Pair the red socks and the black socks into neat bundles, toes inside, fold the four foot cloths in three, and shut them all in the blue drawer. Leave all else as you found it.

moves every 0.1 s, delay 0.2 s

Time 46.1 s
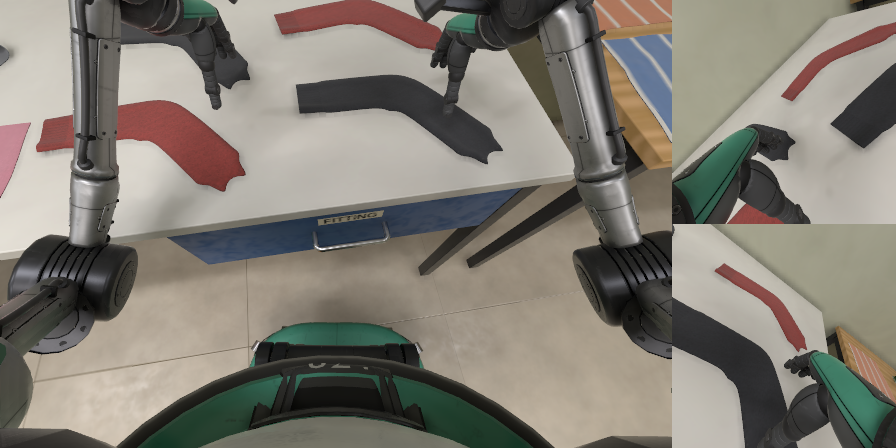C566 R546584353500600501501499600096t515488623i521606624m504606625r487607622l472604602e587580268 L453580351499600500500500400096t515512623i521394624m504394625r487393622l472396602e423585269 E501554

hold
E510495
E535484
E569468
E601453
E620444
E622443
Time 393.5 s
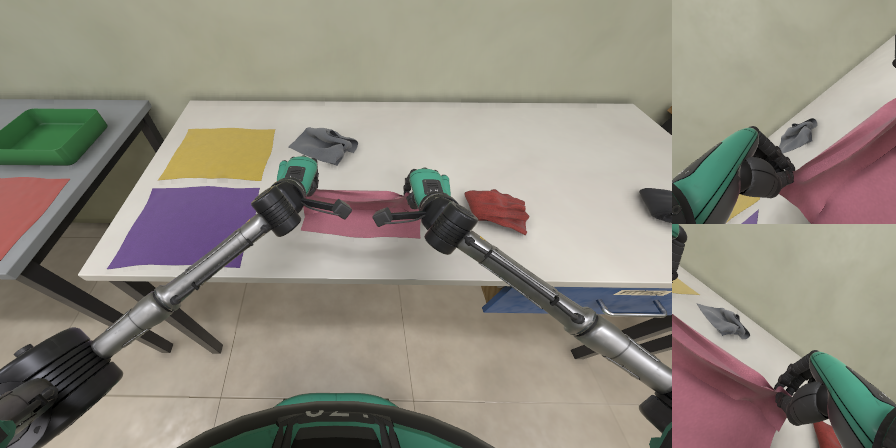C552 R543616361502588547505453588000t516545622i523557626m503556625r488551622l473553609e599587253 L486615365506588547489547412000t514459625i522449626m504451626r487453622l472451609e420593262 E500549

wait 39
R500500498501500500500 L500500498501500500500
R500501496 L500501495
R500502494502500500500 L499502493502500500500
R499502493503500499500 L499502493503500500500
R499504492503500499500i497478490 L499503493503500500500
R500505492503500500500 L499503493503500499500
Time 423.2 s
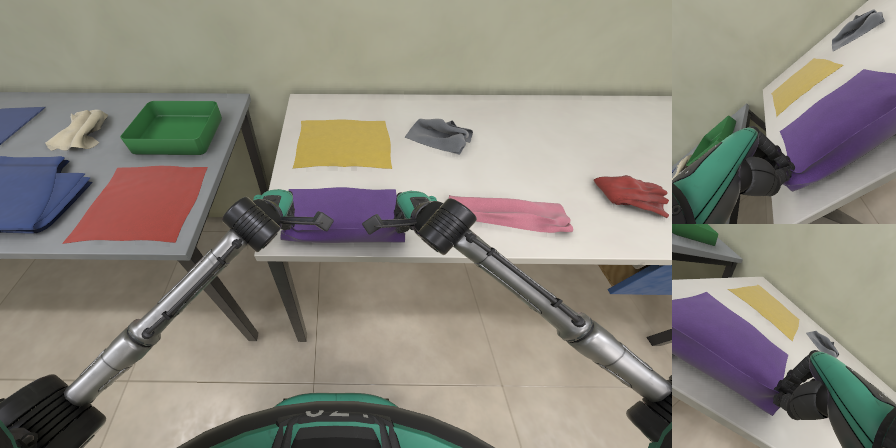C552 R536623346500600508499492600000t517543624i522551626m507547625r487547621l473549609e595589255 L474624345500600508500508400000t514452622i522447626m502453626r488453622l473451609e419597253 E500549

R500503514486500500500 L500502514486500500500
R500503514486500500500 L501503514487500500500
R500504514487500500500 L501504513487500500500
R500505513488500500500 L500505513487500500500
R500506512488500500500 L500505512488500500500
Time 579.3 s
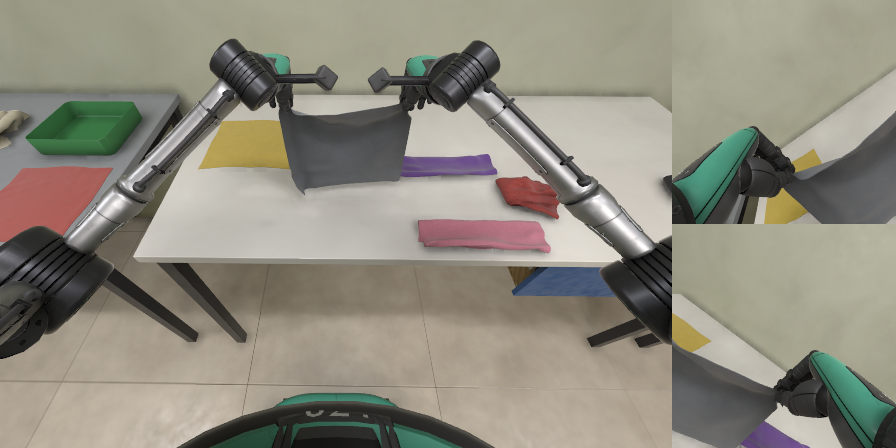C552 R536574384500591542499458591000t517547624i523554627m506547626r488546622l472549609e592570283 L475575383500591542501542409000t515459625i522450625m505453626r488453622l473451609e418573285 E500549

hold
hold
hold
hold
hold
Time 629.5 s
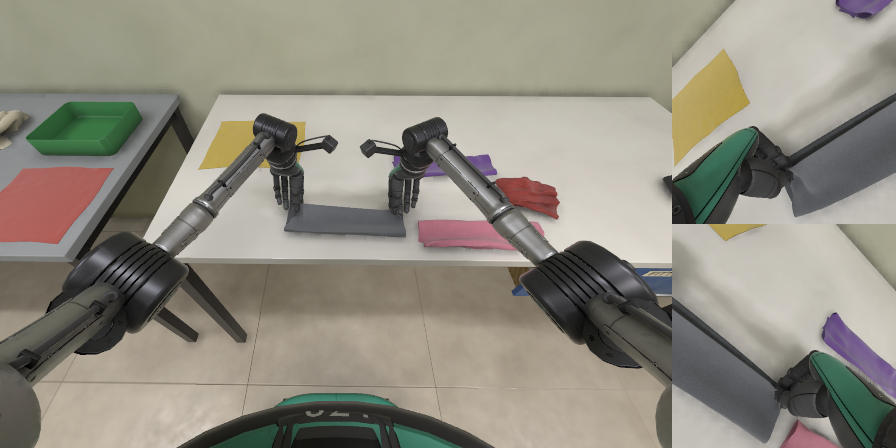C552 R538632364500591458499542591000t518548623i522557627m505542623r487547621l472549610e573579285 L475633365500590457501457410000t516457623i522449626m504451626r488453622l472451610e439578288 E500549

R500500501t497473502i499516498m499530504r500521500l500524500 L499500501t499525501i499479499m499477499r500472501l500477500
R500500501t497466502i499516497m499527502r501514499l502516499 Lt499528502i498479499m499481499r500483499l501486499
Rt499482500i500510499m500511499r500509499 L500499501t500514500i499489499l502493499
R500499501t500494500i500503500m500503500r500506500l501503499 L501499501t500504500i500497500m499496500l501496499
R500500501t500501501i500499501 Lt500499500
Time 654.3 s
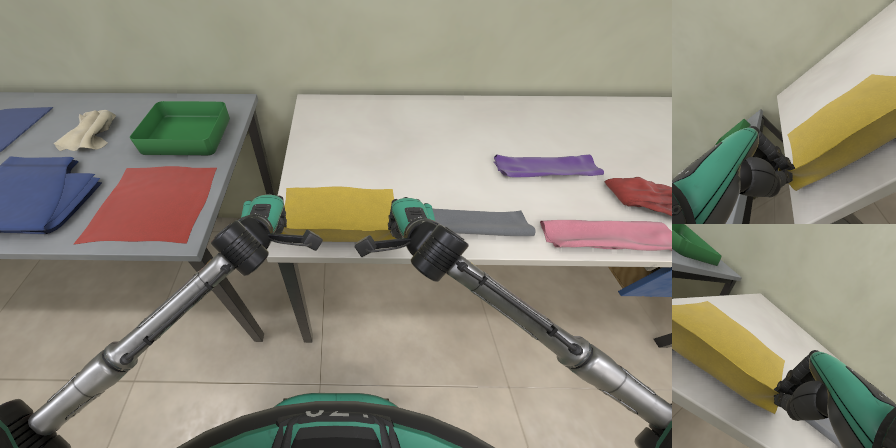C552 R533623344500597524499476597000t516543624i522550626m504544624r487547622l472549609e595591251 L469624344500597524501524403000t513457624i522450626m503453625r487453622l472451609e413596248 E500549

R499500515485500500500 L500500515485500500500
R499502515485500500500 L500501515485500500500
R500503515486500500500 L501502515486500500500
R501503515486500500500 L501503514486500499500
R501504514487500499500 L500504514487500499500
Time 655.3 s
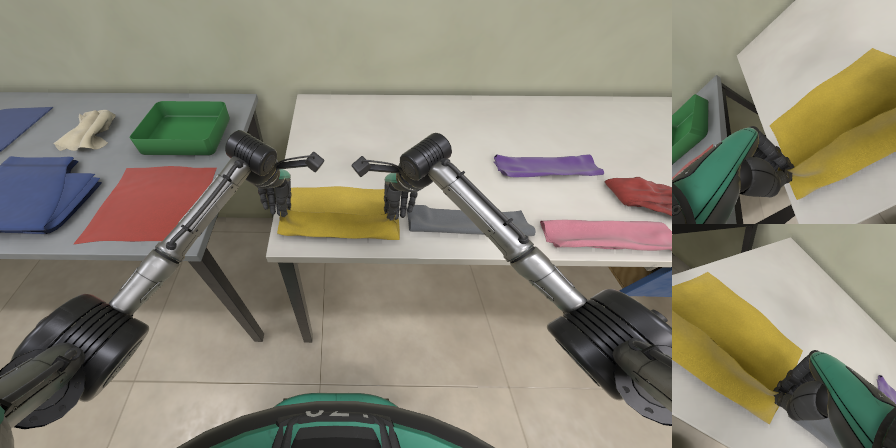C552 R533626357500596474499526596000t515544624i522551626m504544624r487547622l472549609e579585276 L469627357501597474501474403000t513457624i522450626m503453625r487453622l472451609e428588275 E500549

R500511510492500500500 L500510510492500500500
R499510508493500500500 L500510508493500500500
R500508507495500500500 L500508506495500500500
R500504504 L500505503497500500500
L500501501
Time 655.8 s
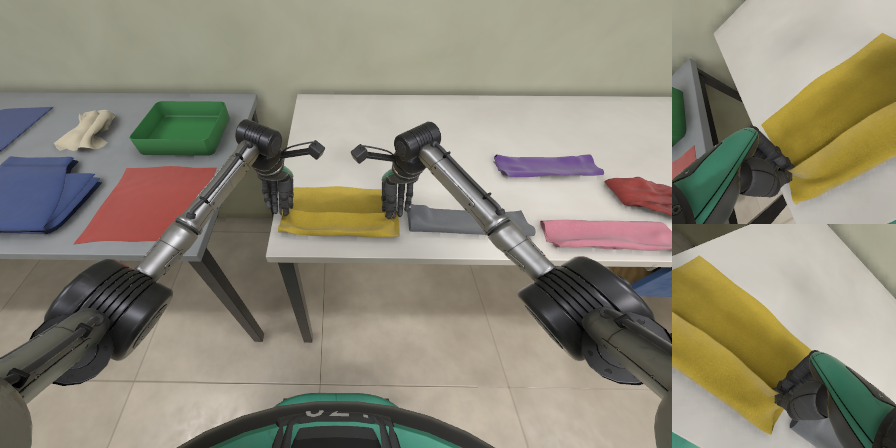C552 R533631361500591459499541591000t516544624i522551626m504544624r487547622l472549609e572581283 L469633362501591459501459409000t513456624i522450626m503453625r487453622l472451609e435582283 E500549

R500499499500500499500
hold
hold
hold
R500500501t505535479i496476488m502493495 L500500501t507464479m502511494
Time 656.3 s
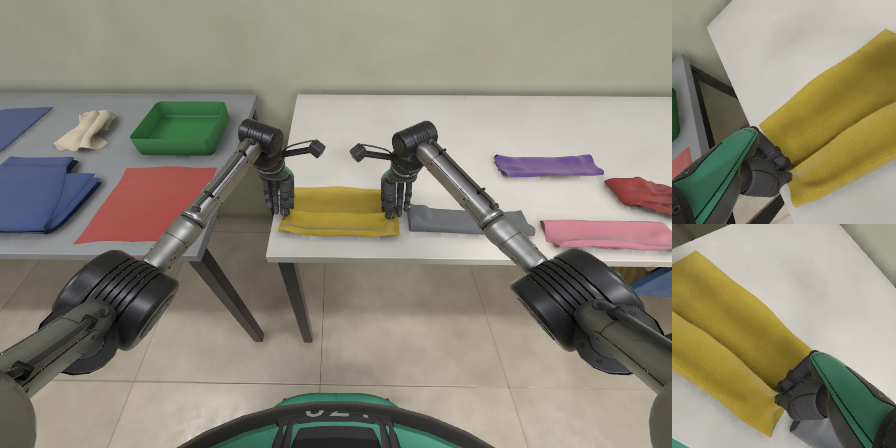C552 R533632362501591458499542591000t516544624i522551626m504544624r487547622l472549609e571581284 L469633362501591458501458409000t513456624i522450626m503453625r487453622l472451609e435582283 E500549

Rt503522488i498489495m501501498r499507501l498506501 Lt505477488i498513494m501502497r500494501l498494501
R500500501t500496498i499506499m500517502r499517501l498516501 L500499501t502504499i499491501m500486500r499484501l498485501
R500500501t499478501i500518500m500527502r500527502l499523500 Lt501523501i499480501m500473502r499477500l499476500
Rt500472502i499520500m501522502r500517500l502520499 L500500501t501527502i499478499m501479501r501483500l501482499
R500499501t500476501i499518499m501516500r501508498l503509499 L500500501t501521501i500483499m501487499r501491499l501490499
R500500502t500491500i499508499r501504498l502505499 L500499501t500508500i500493499r501494499l502494499
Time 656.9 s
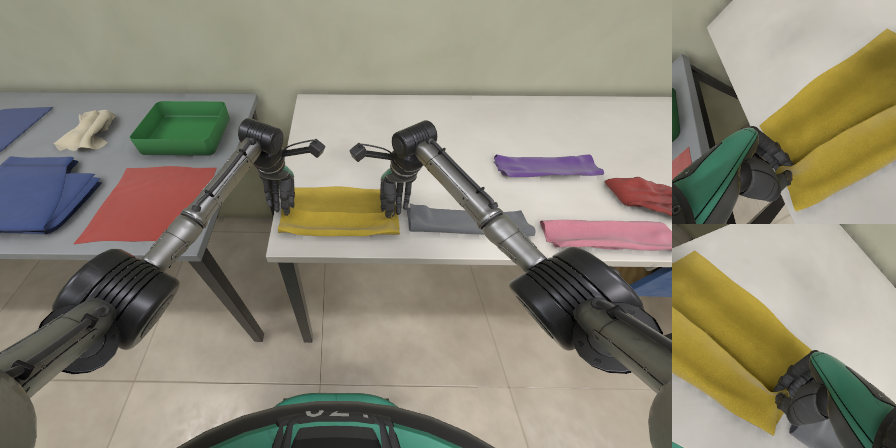C552 R533632362501591458499542591016t515533624i522563626m503565625r487569623l470569610e571580284 L469633363501591458501458409019t515468624i521436627m504432627r486434623l470432610e435582284 E500549

Rt500499500i500502500m500503500 L500499501t500501500i500499500
R500500501 L500500501
R500499501 L500500501
hold
hold
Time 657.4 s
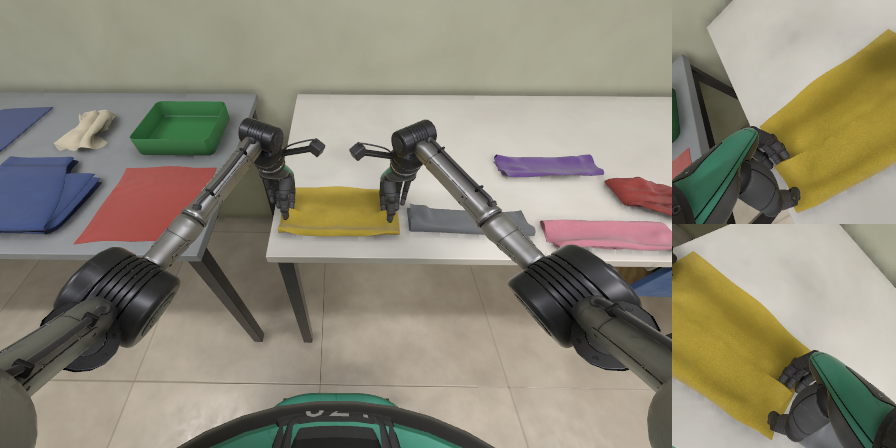C552 R533632363501591458499542591041t515519624i521574626m504575626r488575621l473577609e570580285 L469633364501591458501458409041t515481625i521426626m504425625r488425622l473423609e436581284 E500549

hold
R500498503 L500498503
R500497506501500500500 L500496507501500501500
R500495509502500500500 L500495509502500500500
R500494508503500500500 L499495507502500500500
R500492505503500500500 L499492505503500500500
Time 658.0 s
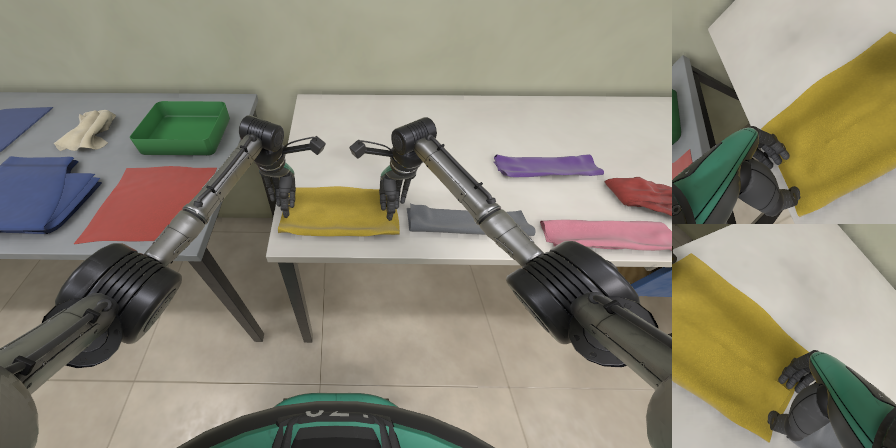C552 R533631365501591458499542591041t515519624i521574626m504575626r488575621l473577609e569579286 L469632366500591458501458409040t515481625i521426626m504425625r488425622l473423609e437580286 E500549

R500491502504500500500 L500490502505500500500
R500489499505500500500 L500489499506500500500
R500488497506500501500 L500488497506500500500
R501488495507500501500 L500488495506500500500
R500489494507500500500 L500489494507500500500
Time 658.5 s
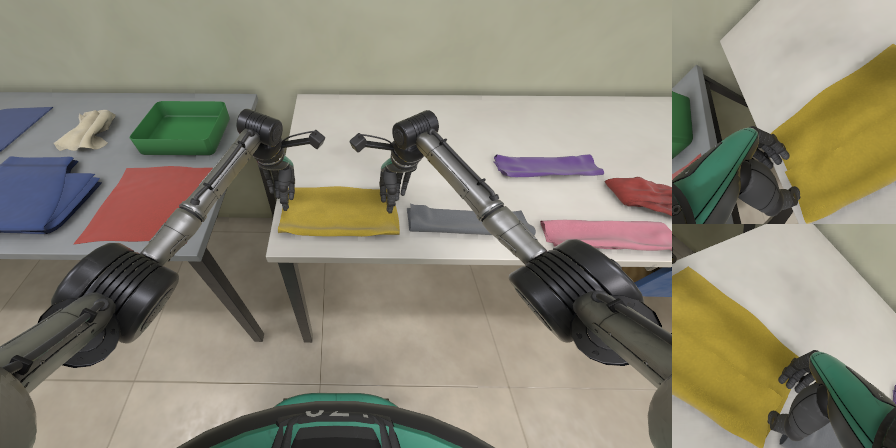C552 R533627367501594465499535594041t515519624i521574626m504575626r488575621l473577609e572580285 L469628367500594466501466406040t515481625i521426626m504425625r488425622l473423609e434581284 E500549

R500493491507500500500 L500493492507500500500
R500497489507500500500e515507487 L500497490507500500500
R501500484506500500500 L500500486506500500500
R500500481506500500500 L501500482506500500500
R500501479506500500500 L501501482506500500500e485510482
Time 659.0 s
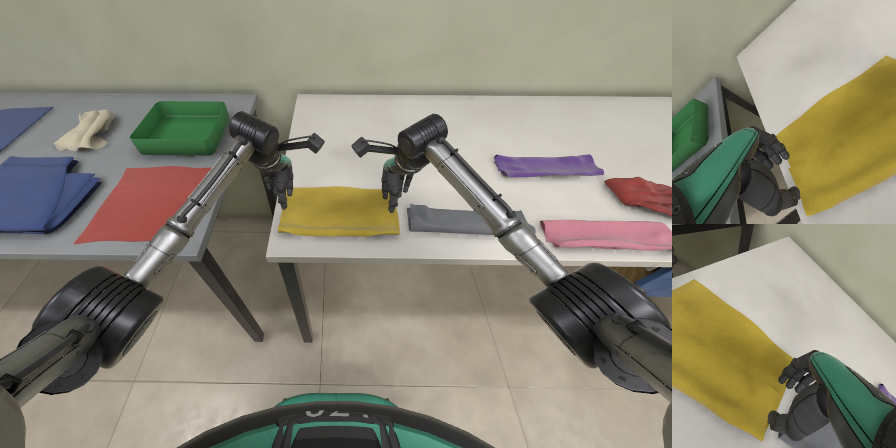C552 R533623363500598478499522598041t515519624i521574626m504575626r488575621l473577609e580584278 L469624364500598478501478402040t515481625i521426626m504425625r488425622l473423609e428587277 E500549

R500501481505500500500 L500502483505500500500
R501503484503500500500 L500503486504500500500
R501504487502500500500 L500505488
R500506489502500500500 L500507490501500500500
R500507490 L500507492501500500500
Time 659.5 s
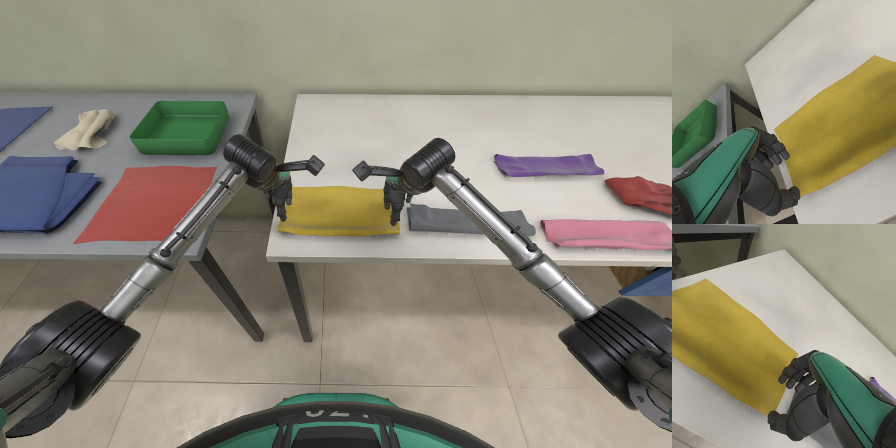C552 R533624353501599487499513599041t515519624i521574626m504575626r488575621l473577609e586588269 L469625355500599488501488401040t515481625i521426626m504425625r488425622l473423609e423591268 E500549

R500507492501500500500 L500507493501500500500
R500505494 L500505495501500500500
R500503496 L500503497
hold
hold
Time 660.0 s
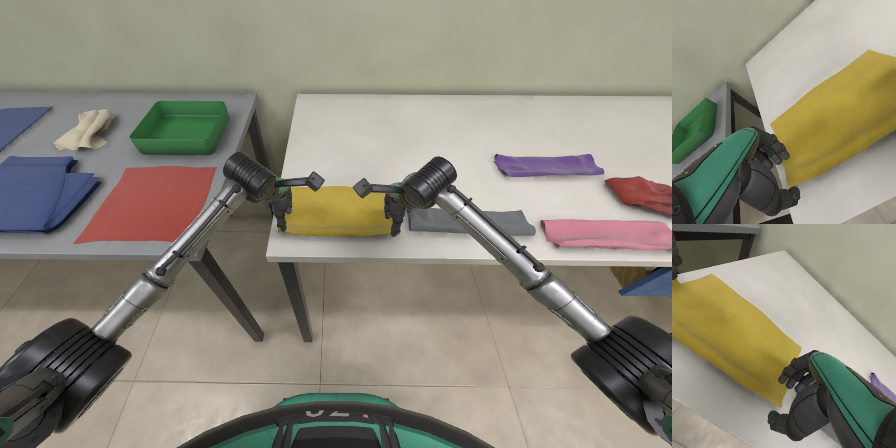C552 R533627350501599489499511599041t515519624i521574626m504575626r488575621l473577609e588589265 L470628352500599489501489401040t515481625i521426626m504425625r488425622l473423609e421592265 E500549

hold
R500503501 L500503500
R501506501 L500506499
R501509502 L500509499
R500510503 L500510499
R500511503 L501511499
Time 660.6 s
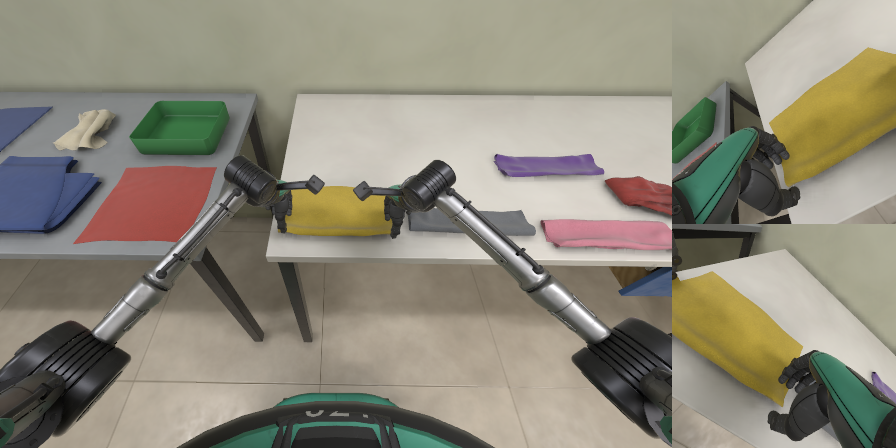C552 R533629350500599489499511599041t515519624i521574626m504575626r488575621l473577609e587589265 L470630352500599489501489401040t515481625i521426626m504425625r488425622l473423609e421593264 E500549

R500511502 L501511499
R500509502 L500510499
R500507502 L500507499
R500504501 L500504500
hold
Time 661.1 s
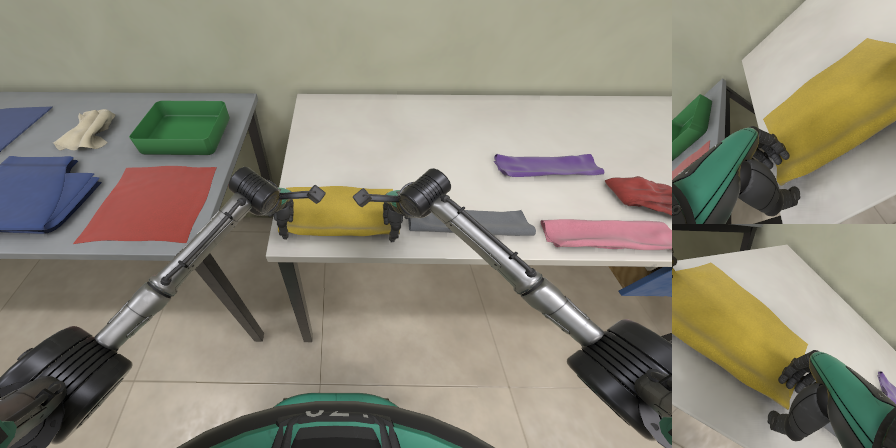C552 R533634352501599489499511599041t515519624i521574626m504575625r488575621l473577609e586590265 L470636351500599489501489401040t515481625i521426626m504425625r488425622l473423609e422594263 E500549

hold
R500502496 L500502495m499500501
R500502491 L500502490
R500502486i500501500 L500502486
R501502484 L499502485
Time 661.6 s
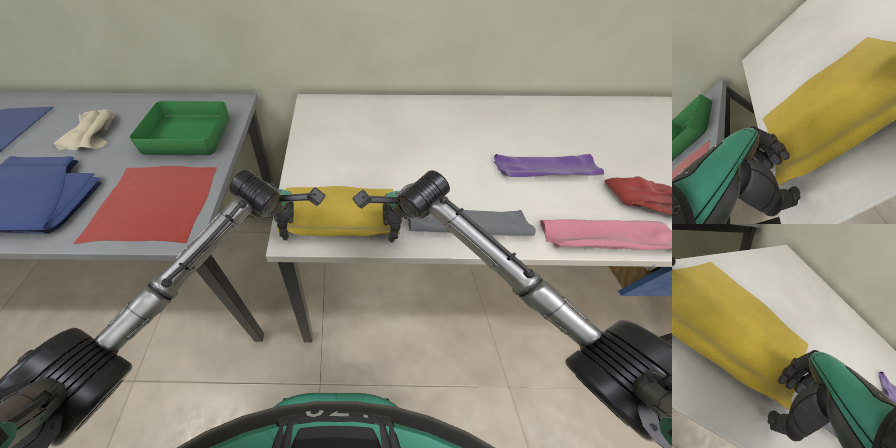C552 R533635350500599490499510599041t515519624i521574626m504574625r488575621l473577609e587590264 L470636350500600490501490401040t515481625i521426626m504425625r488425622l473423609e421594261 E500549

R501502483 L499502483i500500499m500501500
R500502481 L500503481
R500502478500500500500 L500503479501500500500
R500502476502500500500 L500502477502500500500
R500502475503500500500 L500502475502500500500i500500501
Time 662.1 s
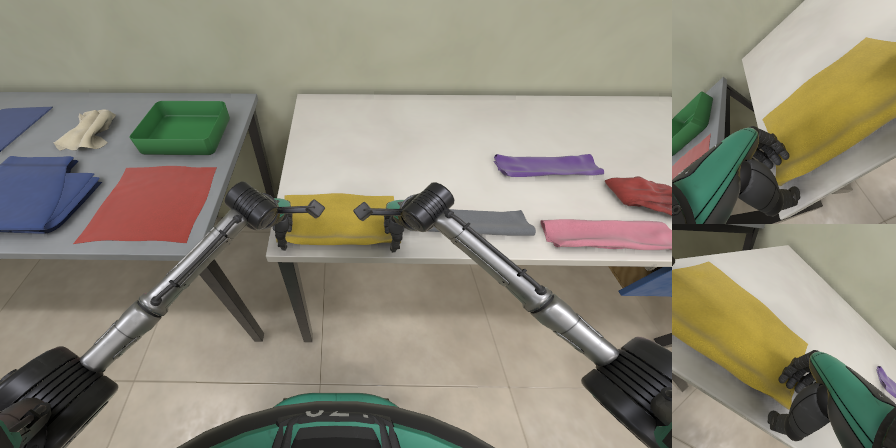C552 R533635343500600490499510600041t515519624i521575626m504575625r488575621l473577609e590591258 L470636342500600490501490400040t515481625i521426625m504426625r488425622l473423609e418596255 E500549

R500502476503500501500i500499500e513498482 L499503476503499500500m501500501
R500503481505500500500 L499504481505500500500
R501503486508500500500 L499505486508500500500m501500500
R500504490510500500500 L500505489510500500500
R500504491511500500500 L500506491511500500500e491499481
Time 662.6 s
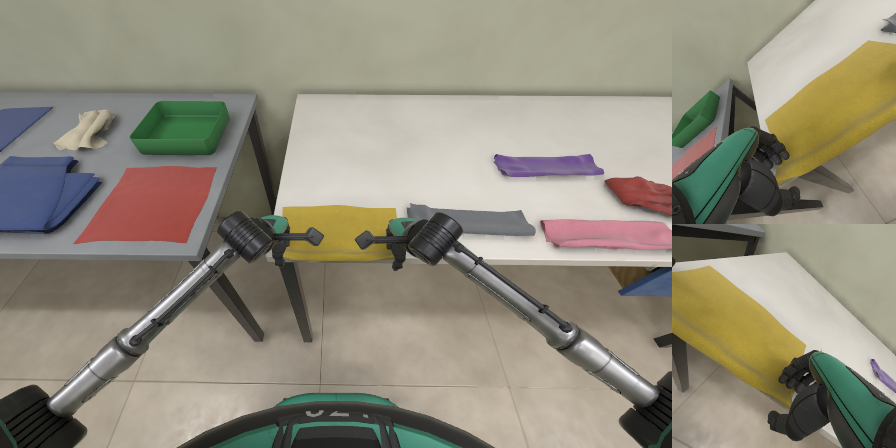C552 R533635332500600499499501600041t515519624i521575626m504575625r488575621l473577609e596591248 L470636332500600499501499400040t515481625i521426626m504426625r488425622l473423609e412596244 E500549

R500504493512500500500 L500506493512500500500e492498482
R500504494513500500500 L500506494512500500500m499500501
R500504495513500500500m500499500 L500506494512500500500
R500504496513500501500 L499506495512499500500m499501501
R500504497513500501500m499498500 L499506496512499500500m500502500
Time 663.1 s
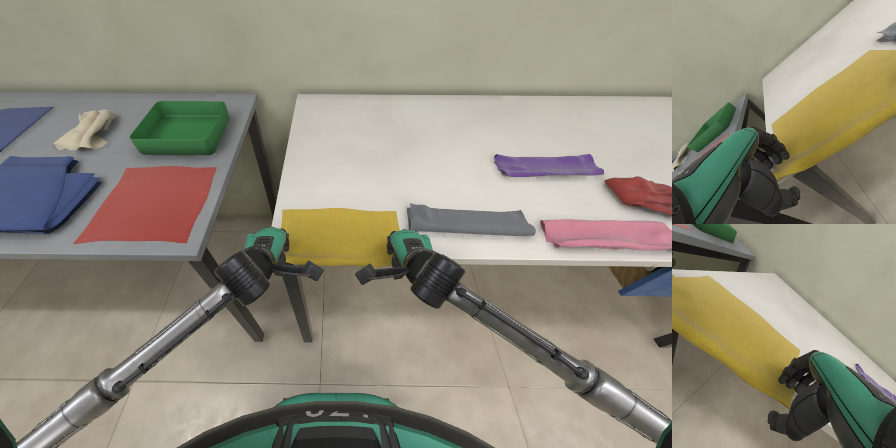C552 R533637330500598521499479598041t515519624i521574625m504575626r488575621l473577609e599591238 L470638330500598521501521402041t515481625i521426626m504424626r488425622l473423609e409596234 E500549

R500504498513500500500 L499505497513500500500m500503500
R500504498513500500500 L499505498513500500500m500504499
R500503498513500500500 L500505499513500500500
R500503499513501500500m500499499e496503488 L500505499513499500500
R500503500513501500500m501500499 L500504499513499500500
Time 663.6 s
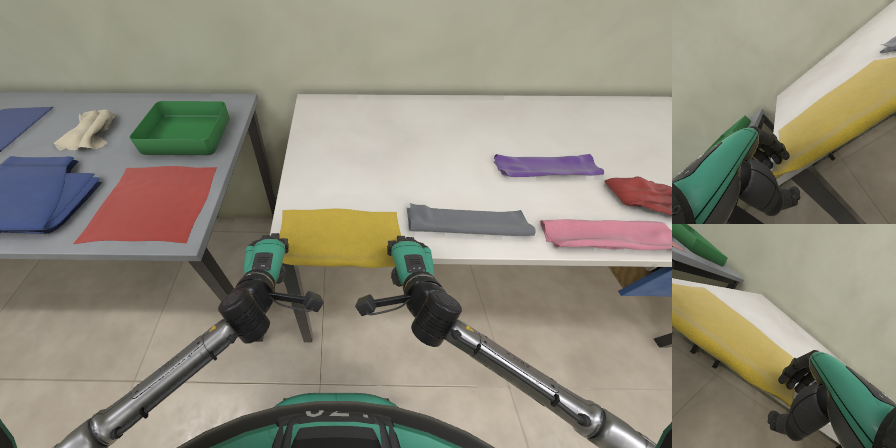C552 R534638329500590543499457590040t515519624i521574625m503574626r488575621l473577609e598592229 L470639329500590543501543410040t515481625i521426626m504425626r488425622l473423609e411597225 E500549

R499503500513500500500m501501500 L500504500512500500500
R500503500512500500500 L500503500512500500500e505501493
R500503500512500501500 L499503500512500500500
R500503501512500501500 L500503500512500500500
R499503501511500500500 L500503500511500500500m500499500
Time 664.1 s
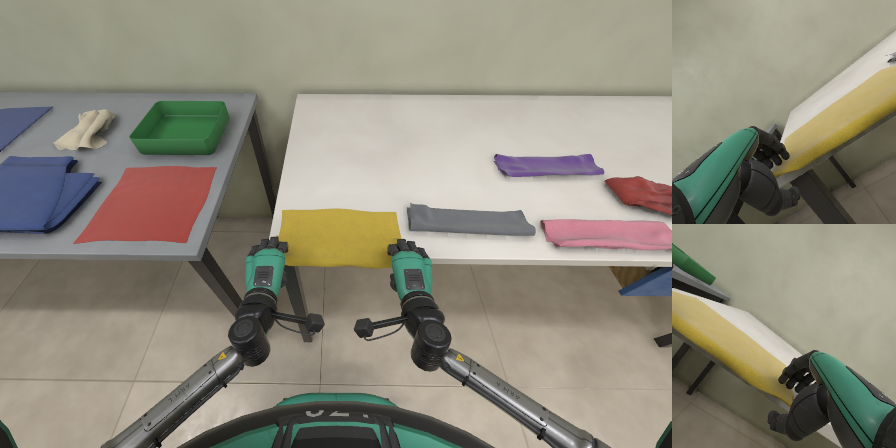C552 R534639330500578562499438578041t515519624i521574625m504574625r488575621l473577609e595594225 L470640329499578562501562422039t515481625i521426626m504427625r488425622l473423609e414598220 E500549

R500502501511500500500 L500503501511500500500
R501502501510500500500 L500503502510500500500
R500503501509500500500 L501503501510500500500m500499500
R500503501509500500500 L500502501509500500500
R500502501509500500500 L500502501508500500500
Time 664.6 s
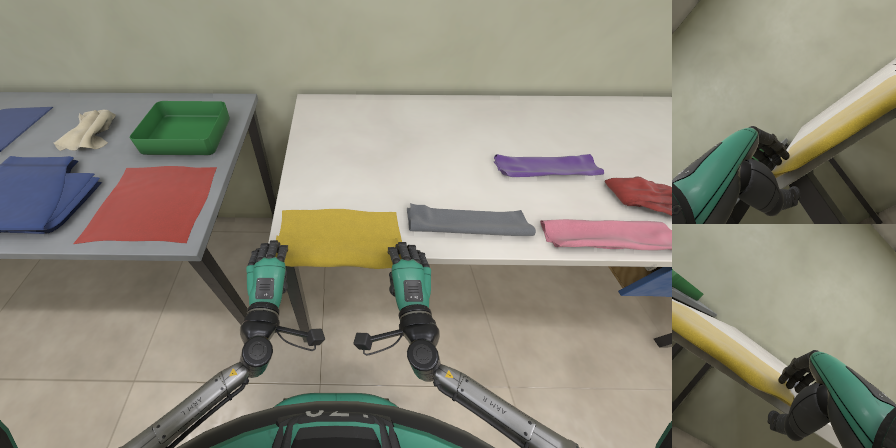C552 R534640331499565576499424565041t515519624i521574625m504574625r488575621l473577609e593596225 L470642330499565576501576435040t515481625i521426626m504426625r488425622l473423609e416599221 E500549

R500501501508500500500 L500502501507500500500
R500502501507500500500 L500502501507500501500
R500502501506500500500 L500501501506500500500
R500501501505500500500 L501501501505500500500
L500500500503500500500
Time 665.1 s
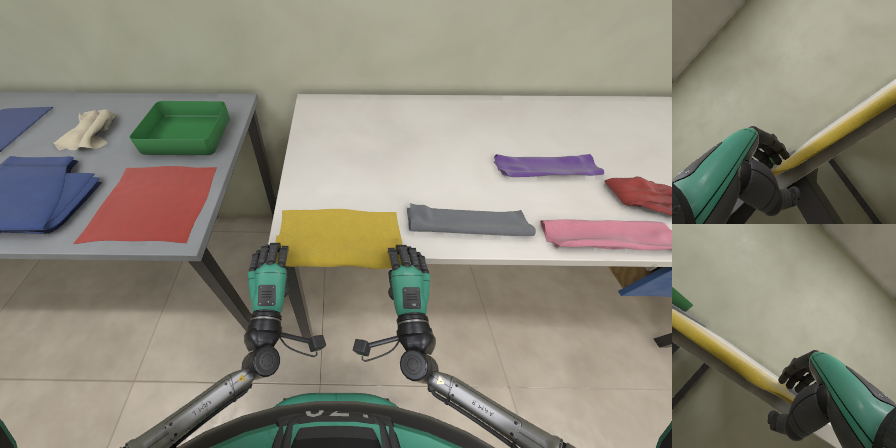C552 R533641331499553585499415553041t515519624i521574625m504574625r488575621l473577609e590597228 L470642331499553585500585447040t515481625i521426626m504426625r488425622l473423609e417599225 E500549

hold
hold
L500500500
Rt500503500i500497500m500497500r500498500l500497500 Lt500496500i500504500m500503500r500503500l500503500
R500498499t500505500i500495500m500495500r500495500l500495500 L500498500t500494500i500506500m500505500r500505500l500506500
R500496499t500505500i500495500m500495500l500495500 L500496499i500506500m500505500r500505500
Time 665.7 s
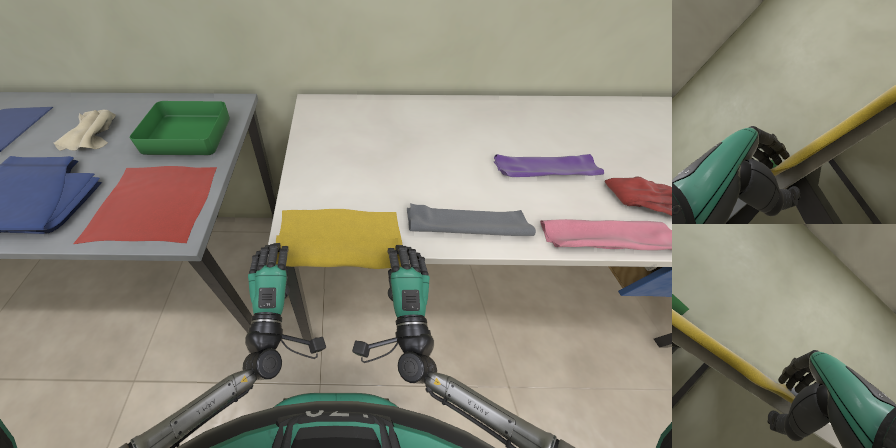C552 R533641332499550587499413550040t515519624i521574625m504574625r488575621l473576609e590597228 L470642331499550587500587450040t515481625i521426626m504426625r488425622l473423609e417600226 E500549

R500495499t500504500i500495500m500495500r500496500l500495500 L500495499t500495500i500506500m500505500r500505500l500505500
R500495499t500504500i500495500m500495500r500496500l500495500 L500496499t500495500i500506500m500505500r500505500l500505500
R500496498t500504500i500494500m500495500r500496500l500495500 L500495499t500495500i500506500m500505500r500505500l500505500
R500496498t500504500i500494500m500495500r500496500l500495500 L499495498t500495500i500507500m500505500r500505500l500505500
R500495499t500504500i500494500m500495500r500496500l500496500 L499495498t500495500i500507500m500505500r500505500l500504500
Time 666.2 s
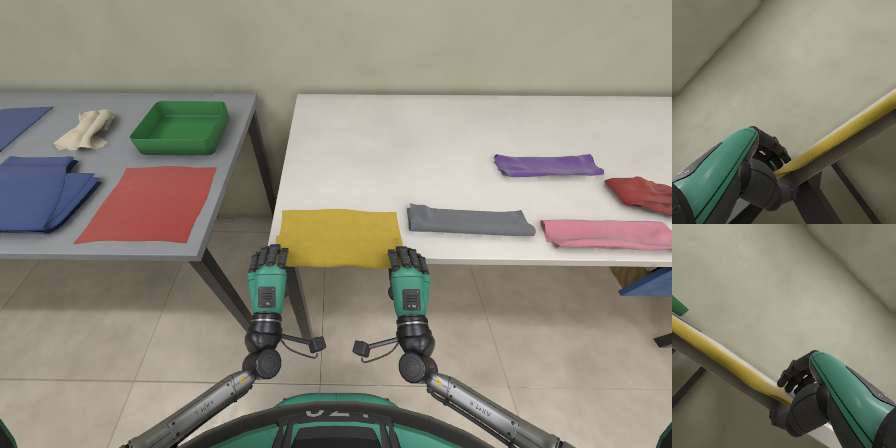C552 R533639331499550587499413550025t515526624i521566626m504566625r488568621l473568609e591597227 L470641331499550586500586450022t515472625i521436626m504434625r488434622l473432609e416599225 E500549

R500495499t500505500i500494500m500495500r500496500l500496500 L500495499t500495500i500507500m500505500r500505500l500504500
R501495499t499505500i500494500m500495500r500496500l500496500 L500495499t500495500i500507500m500505500r500505500l500504500
R501495499t499505500i500494500m500495500r500496500l500496500 L500496499t500495500i500507499m500505500r500505500l500504500
Rt500505500i500494500m500495500r500496500l500496500 Lt500494500i500508499m500505500r500505500l500504500
Rt500505500i500493499m500495500r500496500l500496500 Lt500494500m500505500r500505500l500504500
